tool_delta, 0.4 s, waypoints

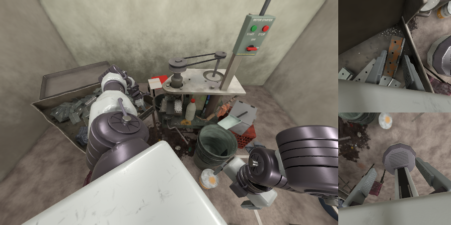R 212 468 64, 0 100 0, 56 0 -83, 104. L -203 698 657, 24 97 5, 18 1 -98, 39. Camera 897, 0 75 66, 100 0 0

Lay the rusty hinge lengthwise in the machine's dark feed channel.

R500500500500500500500 L499499501500500500486
